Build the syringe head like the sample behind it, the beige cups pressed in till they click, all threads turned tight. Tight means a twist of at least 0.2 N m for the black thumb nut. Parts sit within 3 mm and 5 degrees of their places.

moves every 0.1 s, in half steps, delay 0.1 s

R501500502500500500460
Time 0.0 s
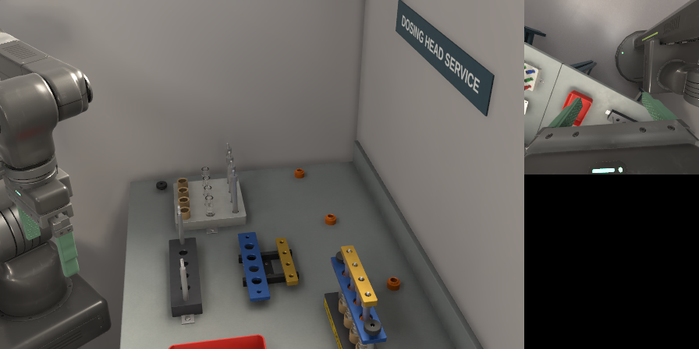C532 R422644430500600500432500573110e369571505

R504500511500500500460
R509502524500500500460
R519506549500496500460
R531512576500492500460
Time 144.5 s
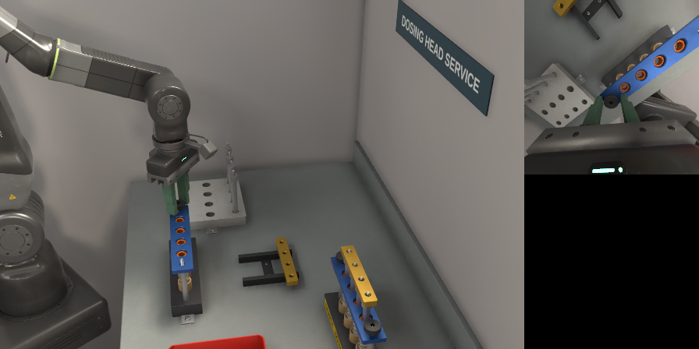C532 R456676506500600500466500406032e377570499

R500500500500430500468
R498500501500462500500
hold
hold
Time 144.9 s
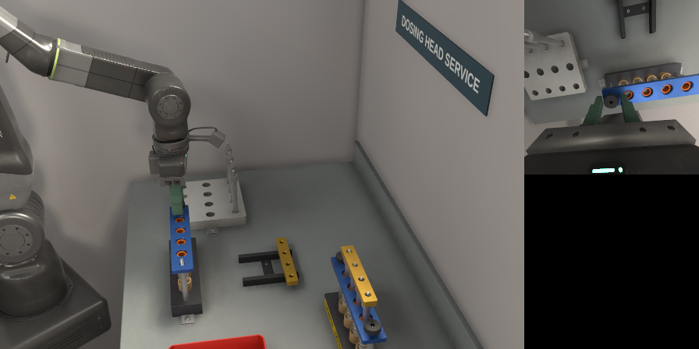C532 R456676506500600500508500400032e377570499

R500500500
hold
R500500500500506500500
R500500500500530500500
R500500500500560500500
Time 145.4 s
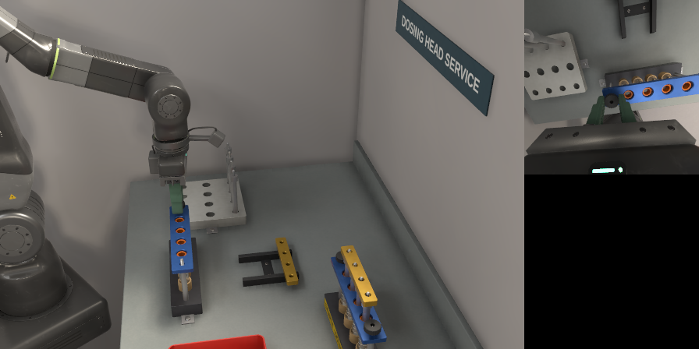C532 R456676507500600500507500400025e377570499

R500500500500590500500
R500500500500610500500
R500500500500618500500
R499500498500620500500
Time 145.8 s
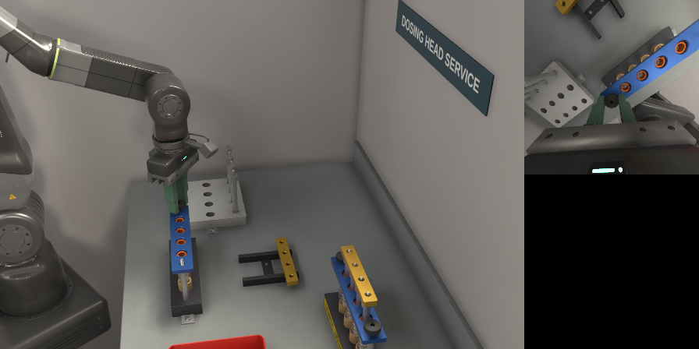C532 R456676507500600500448500414025e377570499

R499500498500620500500
R499500498500620500500
R499500498500620500500
R499500498500620500500
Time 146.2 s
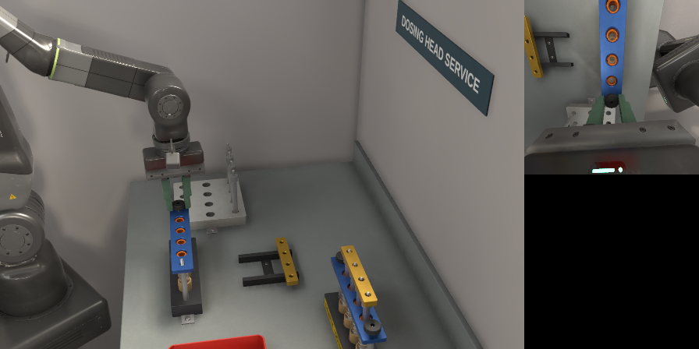C532 R456676507500600500401500486025e377570499

R499500498500620500500
R497500497500622500500
R497500497500622500500
R497500497499620503500
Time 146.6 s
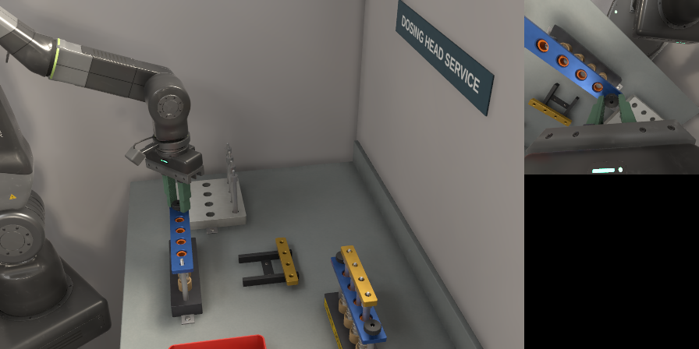C532 R457676507501600500427500568025e377570499

R497500499499620503500
R497500499500620500500
R496500500500620500500
R496500500500620500500
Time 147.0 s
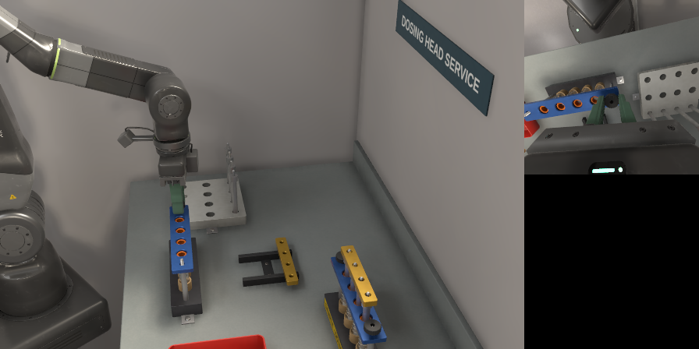C532 R457676507500600500507500600025e377570499

R496500500501622502500
R496500500501622502500
R496500501500620500500
R498500501500620500500
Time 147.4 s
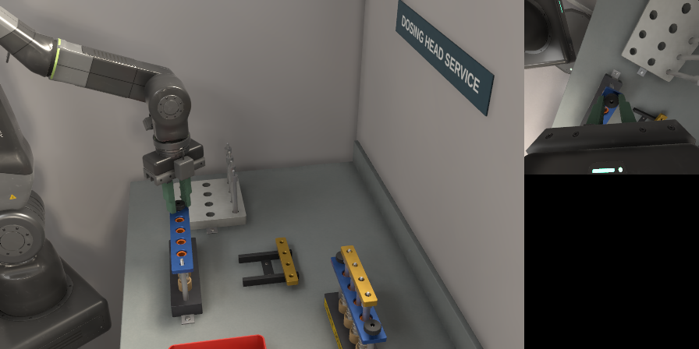C532 R457676506500600500582500557025e377570499

R498500501500620500500
R498500501500620500500
R498500501500622500500
R498500501500616500500
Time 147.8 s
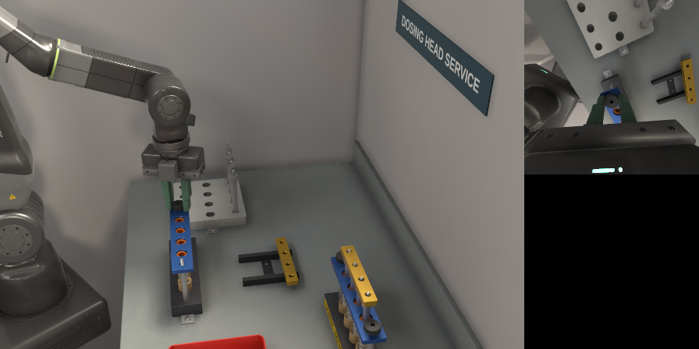C532 R456676506500600500596500473025e377570499

R498500501500596500500
R500500500500570500500
R500500500500538500500
hold
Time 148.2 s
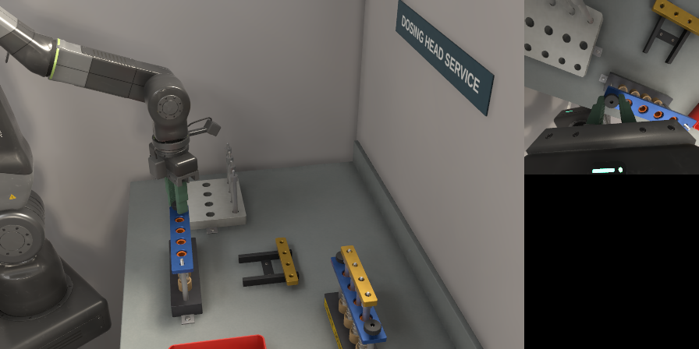C532 R456676506500600500555500417025e377570499

R500500500500502500500
hold
R500500500500500500510
R500500500500500500507
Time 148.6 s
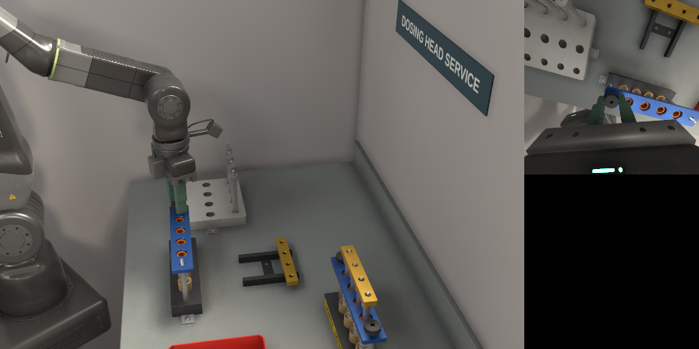C532 R456676506500600500550500413025e377570499

hold
hold
R498500501500494500500
R498500501500470500500
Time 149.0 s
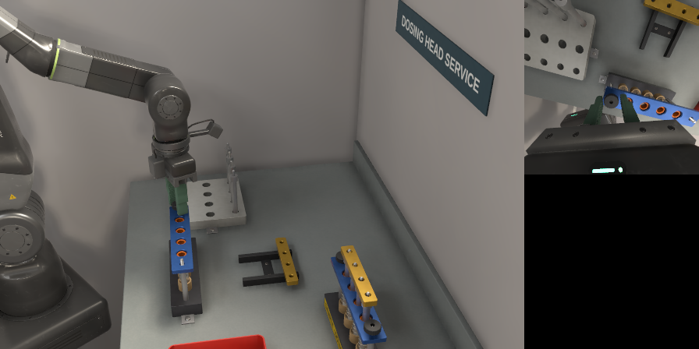C532 R456676506500600500550500414032e377570499

R500500500500442500500
R501500502500412500500
R501500502500390500500
R498498501500380500500
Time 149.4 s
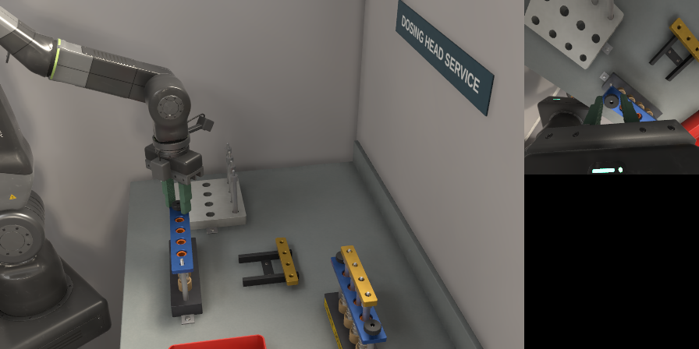C532 R456676507500600500586500449032e377570499

R498498501500380500500
R498500501500380500500
R500500500500380500500
R500500500500380500500
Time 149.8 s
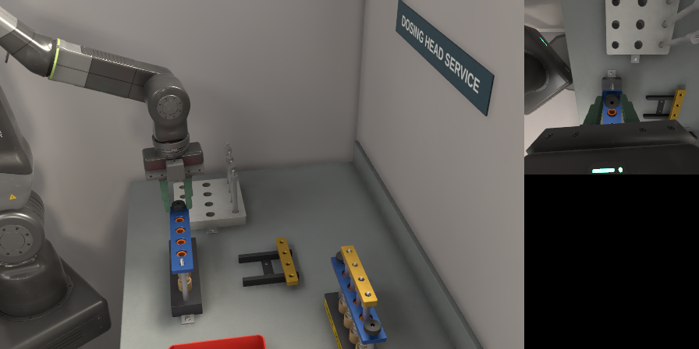C532 R456676507500600500594500534032e377570499

R500500500500378500500
R500500500500378500500
R498500501500380500500
R498500501500380500500
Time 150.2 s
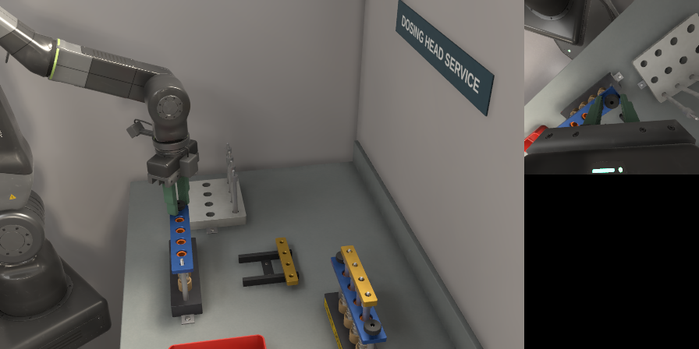C532 R456676506500600500532500595032e377570499

R500498500500380500500
R500498500500380500500
R500500500500380500500
R498500501500380500500
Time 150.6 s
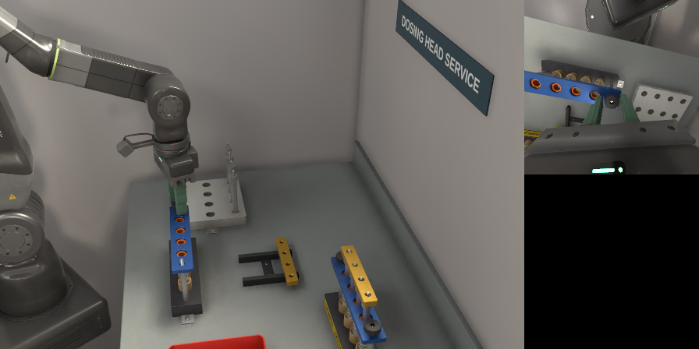C532 R456676506500600500446500584032e377570499

R500500500500380500500
R500500500499378498500
R500500500499378498500
R498498501500380500500
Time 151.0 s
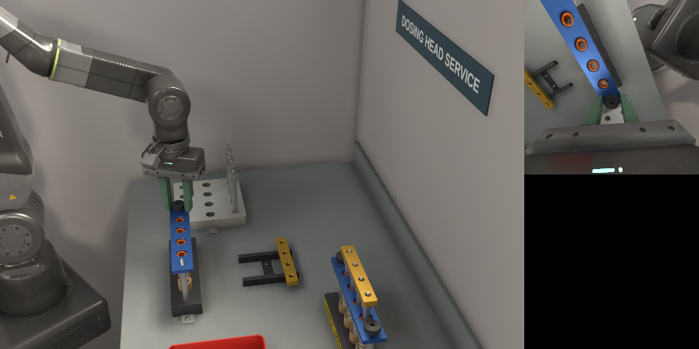C532 R456676506500600500401500511032e377570499

R498498501500380500500
R500500500500380500500
R500500500500380500500
R500500500500380500500
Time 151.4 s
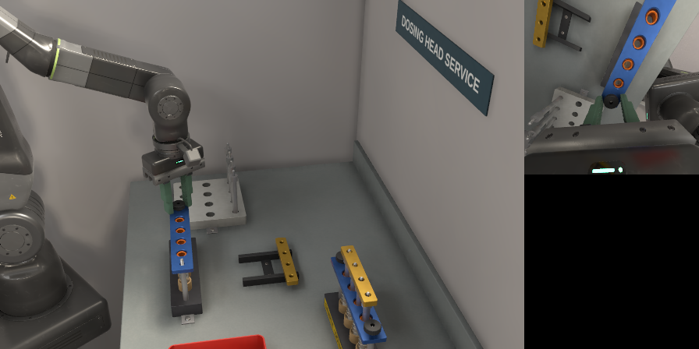C532 R456676506500600500429500430032e377570499

R498500501499384498500
R498500501500404500500
R498500501500430500468
R500500500500462500500
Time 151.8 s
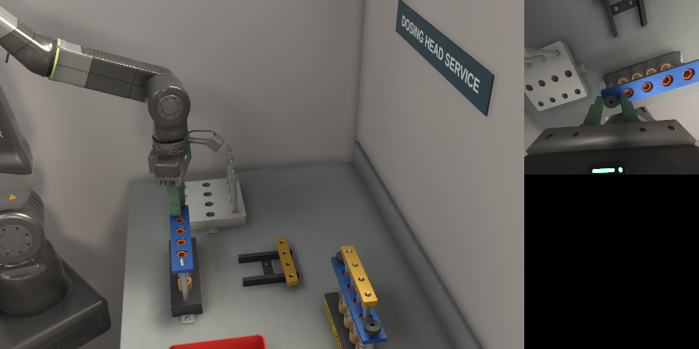C532 R456676506500600500498500400032e377570499

hold
hold
R500498500500506500500
R500498500500530500500
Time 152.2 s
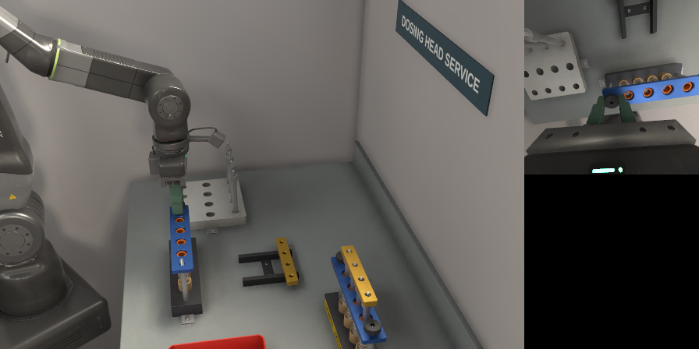C532 R456676507500600500508500400024e377570499

R500498500500560500500
R500498500500590500500
R500498500500610500500
R500498500500618500500
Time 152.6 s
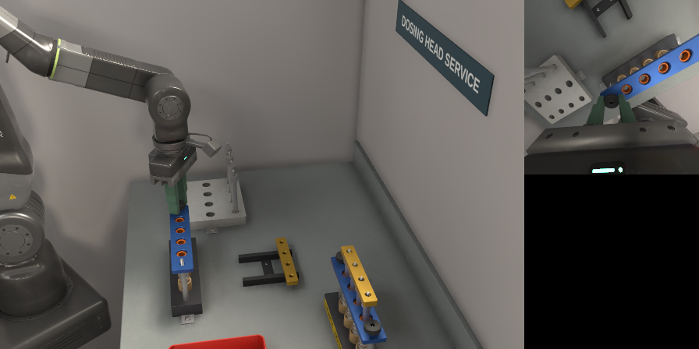C532 R456676507500600500458500409024e377570499

R499498498500620500500
R499498498500620500500
R499498498500620500500
R499498498500620500500
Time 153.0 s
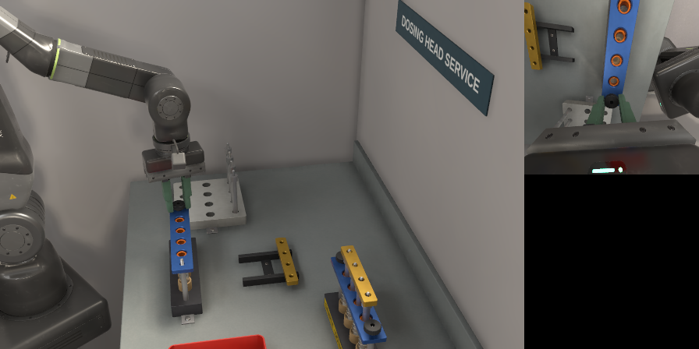C532 R456676507500600500403500475024e377570499

R499498498500620500500
R499498498500622500500
R497500499500622500500
R497500499500620500500
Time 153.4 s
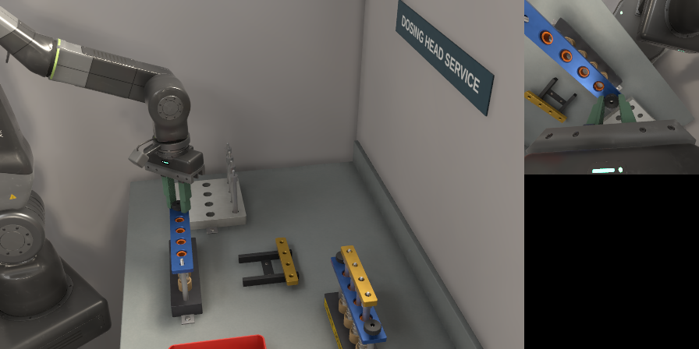C532 R457676507501600500420500560024e377570499

R497500499501620502500
R497500499501620502500
R497500499501620502500
R497500499500620500500
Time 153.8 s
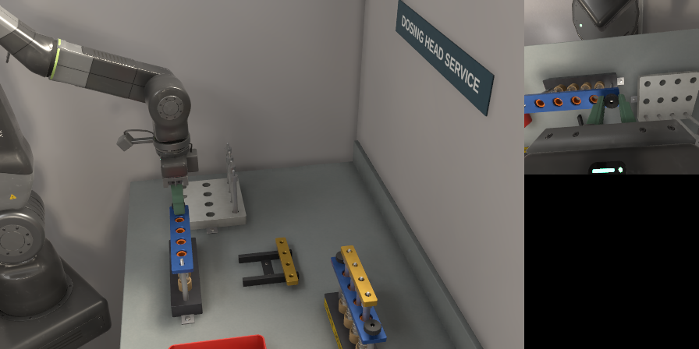C532 R457676507500600500496500600024e377570499

R497500499500622500500
R496500500500622500500
R496500501500620500500
R498500501500620500500
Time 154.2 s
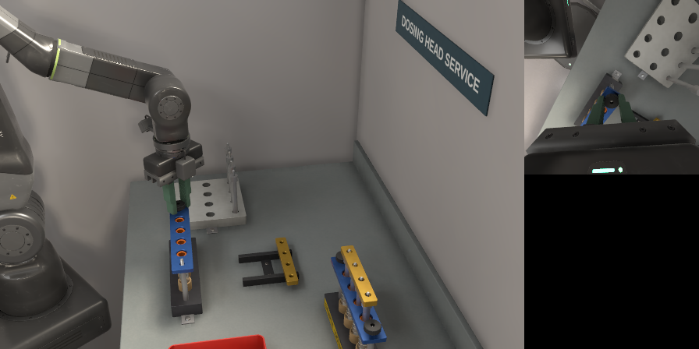C532 R457676506500600500575500566024e377570499

R498500501500620500500
R498500501500620500500
R498500501502620499500
R498500501500622500500
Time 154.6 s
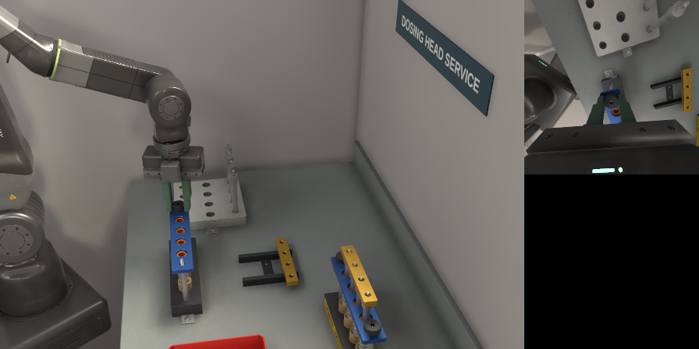C532 R456676506500600500599500483024e378570499

R498500501500616500500
R498500501500596500500
R500500500500570500500
R500500500500538500500
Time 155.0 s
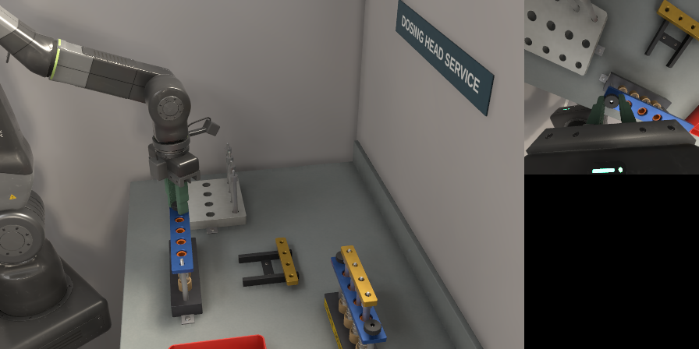C532 R456676506500600500559500419024e377570499

hold
R500500500500502500500
hold
R500500500500500500511
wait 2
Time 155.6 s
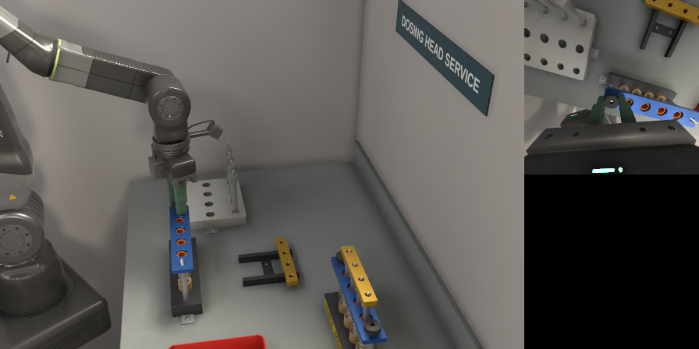C532 R456676506500600500550500413024e378570499

hold
hold
hold
R498496501
R498484501
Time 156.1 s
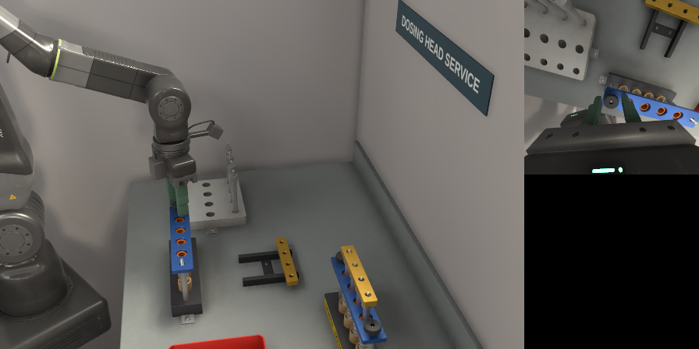C532 R456676506500600500550500413035e378570499

R504472500500498500504
R519464495500494500500
R541466489500484500500
R568480482500458500500
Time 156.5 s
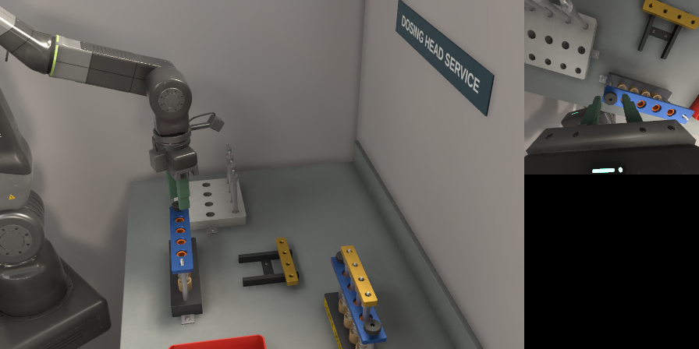C532 R458671506500600500552500414039e377570499

R590494476500430500500
R597506474500410500500
R595512474499400498500
R593518475499396498500
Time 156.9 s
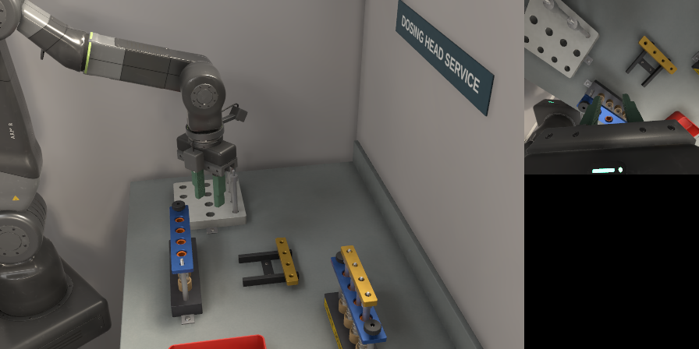C532 R475669501499600500584501447039e392572501

R593520475499396498500
R593524475500396500500
R591524476500396500500
R590526476499396498500
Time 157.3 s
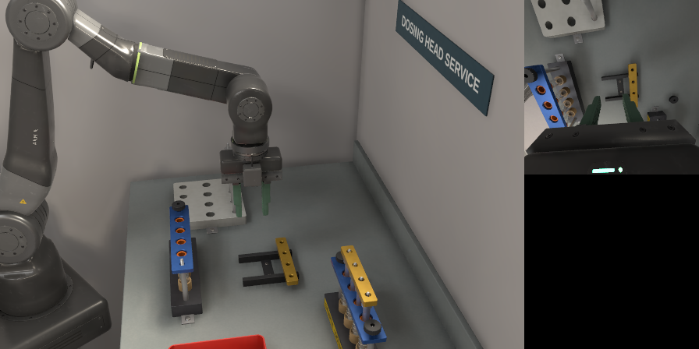C532 R496673496499600500598501520039e412577502

R590528476501396497500
R590530476502396499500
R589532475499396498500
R587534475499396498500
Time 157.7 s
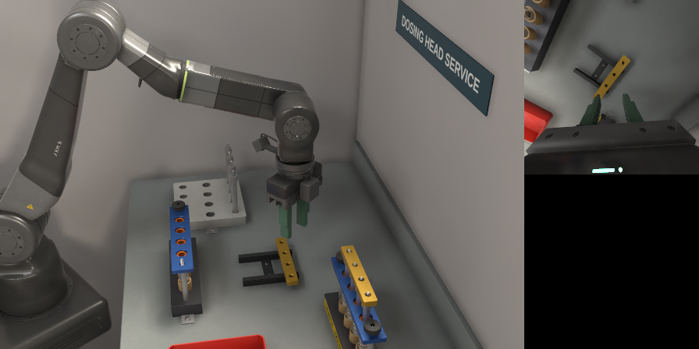C532 R516680490499600500556500583039e431586501

R586536478499398498500
R583540477499410498500
R578542479499428498500
R562542483500458500500
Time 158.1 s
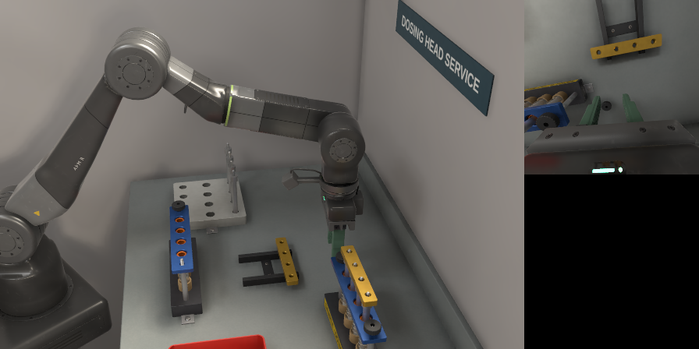C532 R535688485500600500487500599039e449599500

R543540488500482500500
R521530494
R504518499
R498508501
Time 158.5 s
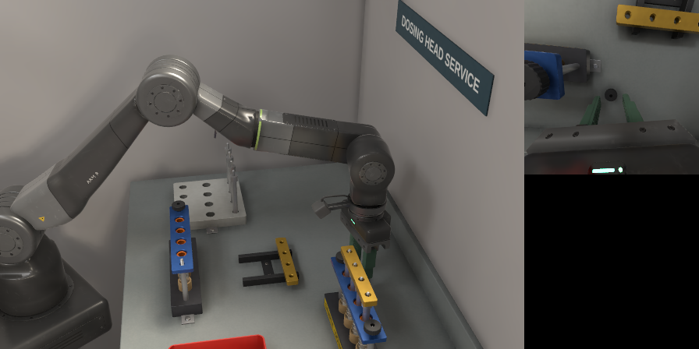C532 R545697482499600500467500594039e459609498

hold
hold
hold
R496498500
hold
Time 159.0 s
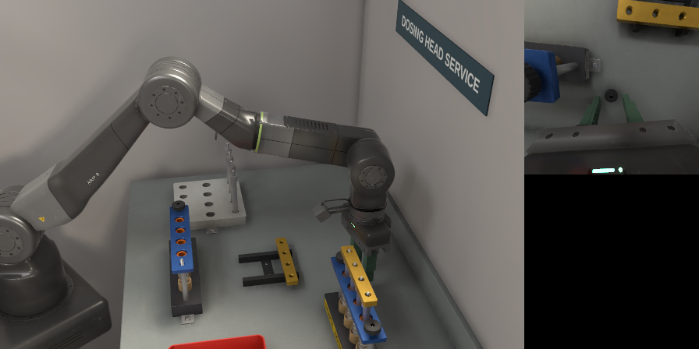C532 R545698482500600500468500595039e459610498

R497502499
R498508501
R498516501
R498520501
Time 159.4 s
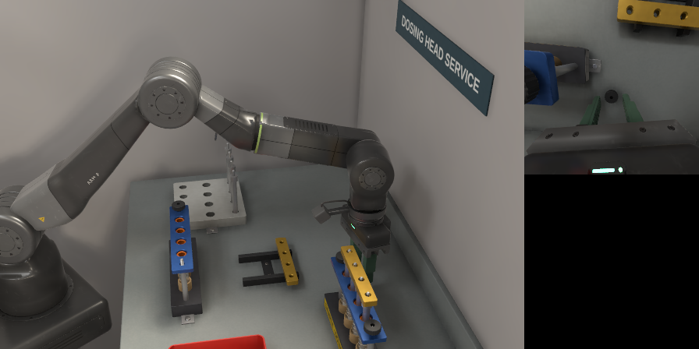C532 R545699482499600500468500595039e459610498

R497520499
R497514499
hold
R498500501
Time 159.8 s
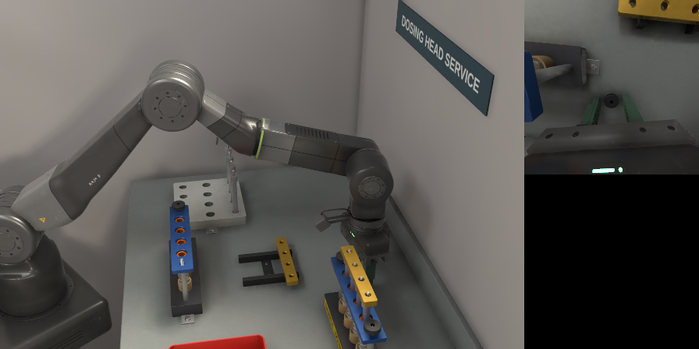C532 R545703482500600500468500595039e461611498

R498498501499500498461
hold
hold
hold
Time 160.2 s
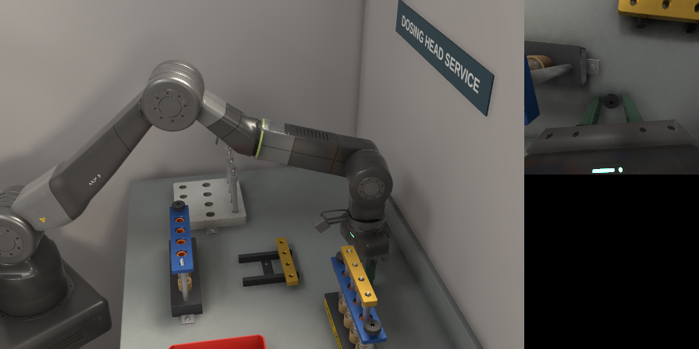C532 R545704482500600500468500595036e460611498

hold
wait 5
R496498500
R496496500
hold
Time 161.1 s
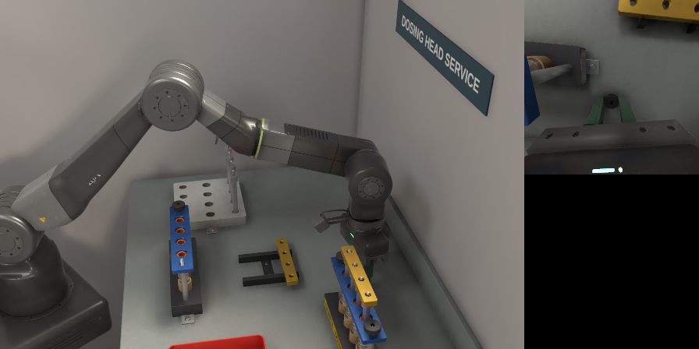C532 R545704482500600500468501595024e460611498

hold
R497496499
R497484499
R494468500500498500500
R478444500500486500500
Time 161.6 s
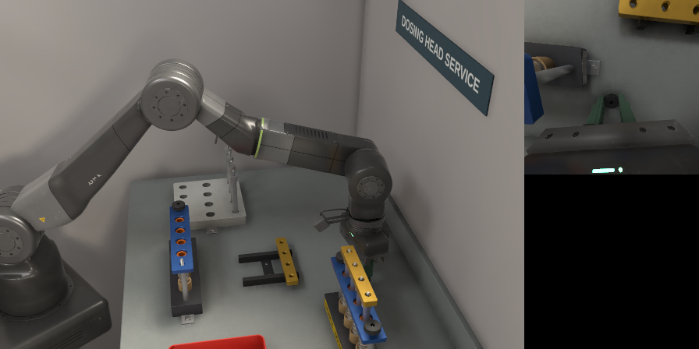C532 R545702482500600500468501595024e460610498

R460426496500472500500
R441424492500452500500
R429434493501434502500
R422444491501424502500
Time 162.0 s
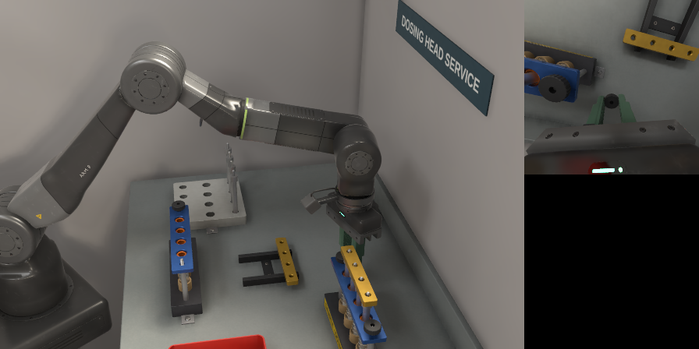C532 R538689481501600500449501586024e451601498

R418450488500422500500
R418454486500420500500
R415458485500420500500
R414464483500422500500
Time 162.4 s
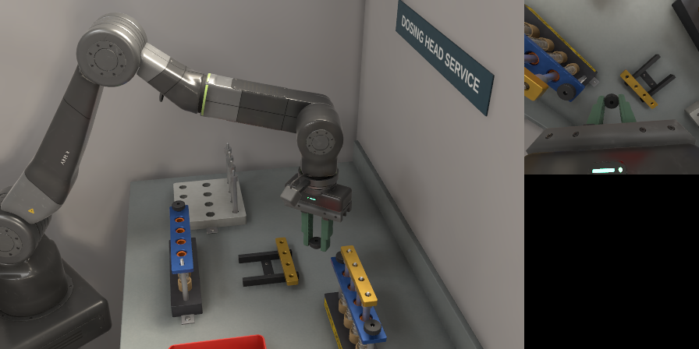C532 R521678479501600500410500544024e435588497

R412466482500422500500
R412470482501420502500
R411472480499420503500
R413476480498422501500
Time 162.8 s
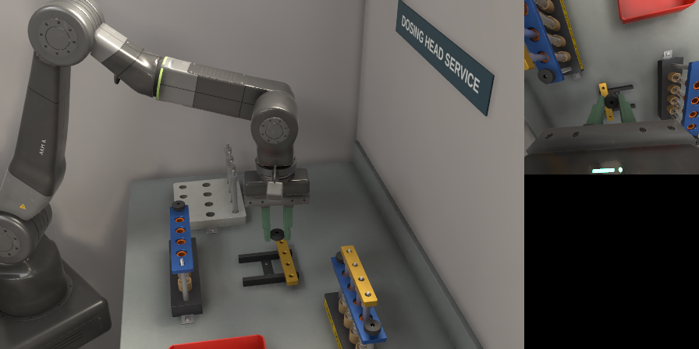C532 R503671475500600501401500487024e419579496

R412478478500422500500
R410482477500420500500
R409486475500422500500
R409492475500430500500
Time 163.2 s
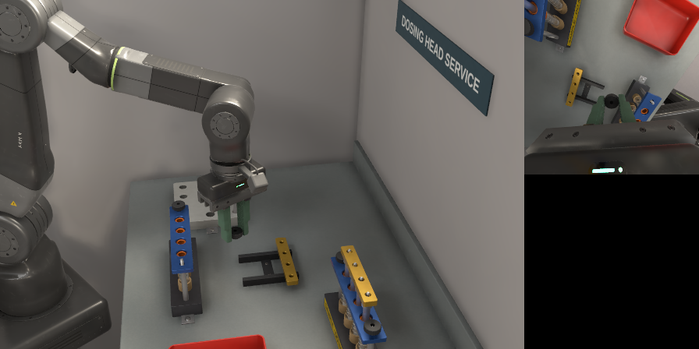C532 R484667470500600500425500434024e402574496

R413498473500444500500
R429510478498466501500
R449522483499484503500
R473526491
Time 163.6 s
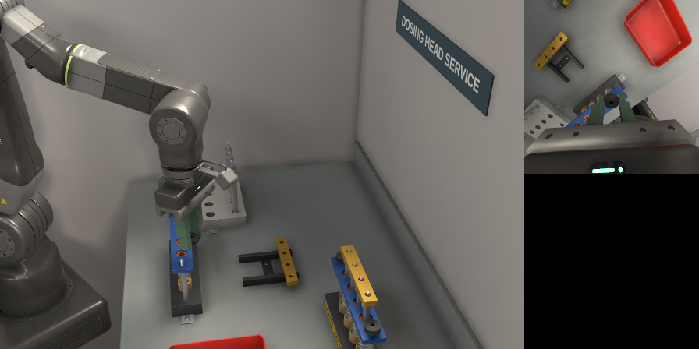C532 R466667465501600500457501410024e387571496

R491520499
R499512503
hold
hold
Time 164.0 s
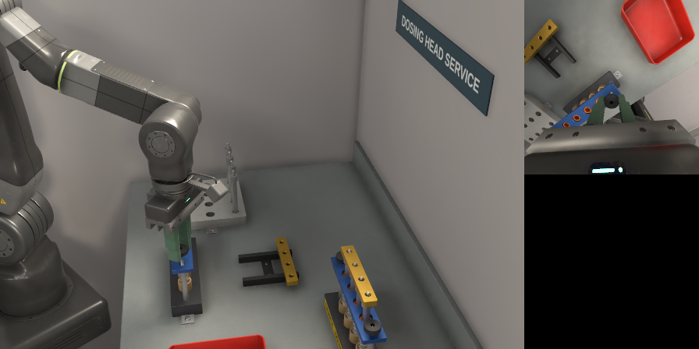C532 R463671464499600500459500409024e387571496

hold
hold
hold
R501500502
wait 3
R498504501499500498500
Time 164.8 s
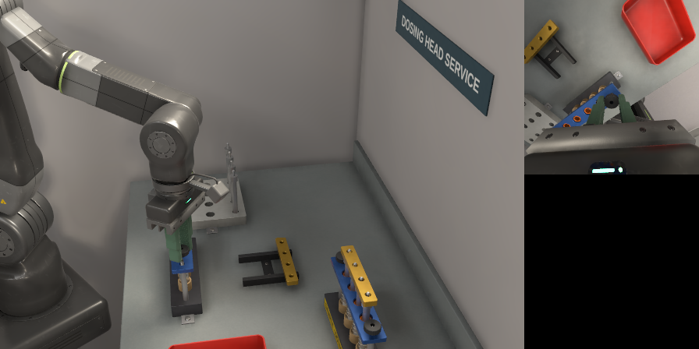C532 R463672464499600500459500409024e388571496

R496510501
R496512501
R499512503
R499512503
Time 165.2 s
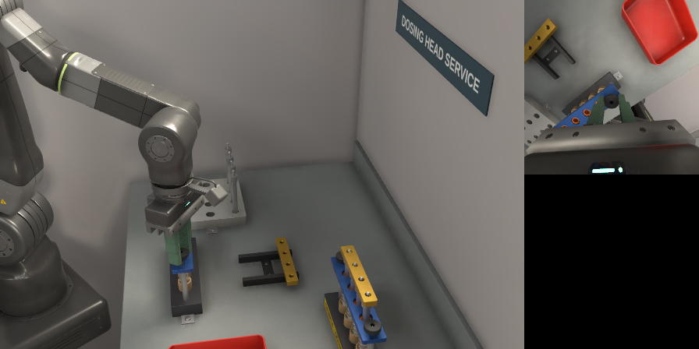C532 R463674464500600500459500409024e388571496

R498512501
R498508501
hold
hold
R500500500500526500500
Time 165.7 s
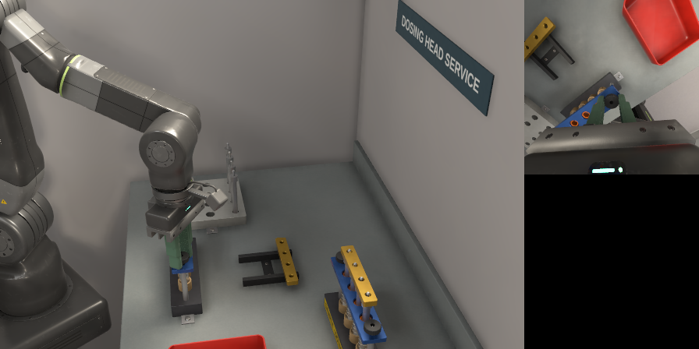C532 R463676464500600500459500409024e389571496

R500500500500558500500
R500500500500588500500
R500500500500608500500
R500500500500618500500
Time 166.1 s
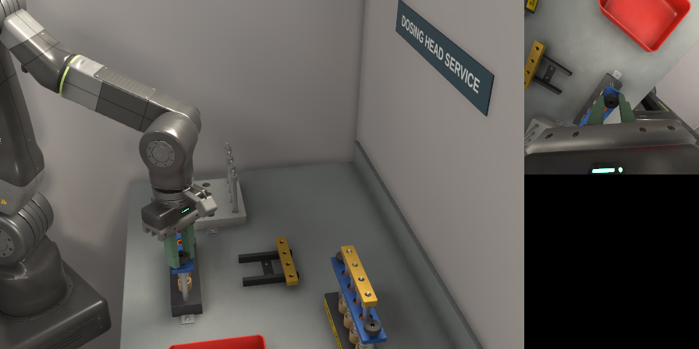C532 R463676464500600500428500431024e389571496

R500500500500622500500
R500500500500622500500
R500500500500620500500
R500500500500620500500
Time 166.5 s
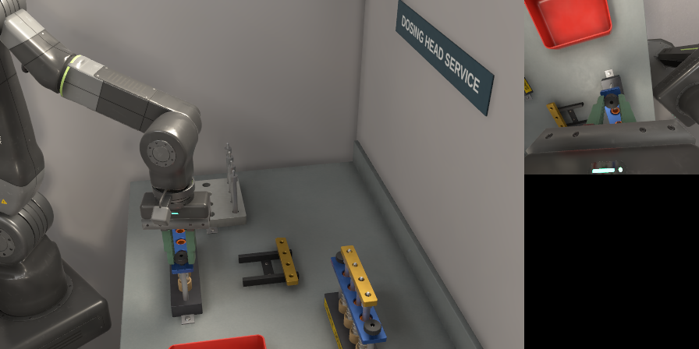C532 R463676464500600500401500511024e389571496

R500500500500620500500
R497500499500622500500
R497502499500622500500
R497502499500620500500
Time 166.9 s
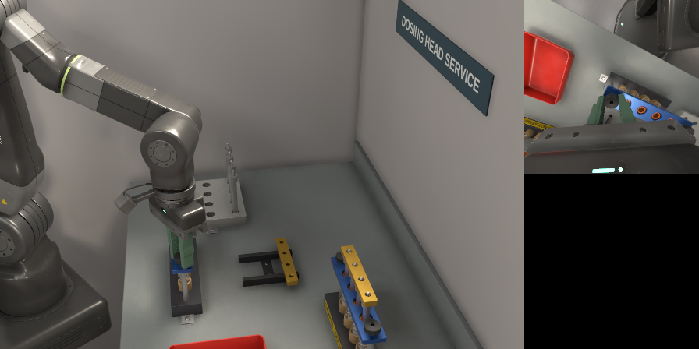C532 R463676464500600500447500585024e389571496

R497502499500620500500
R497502499500620500500
R498502501500620500500
R498502501500622500500
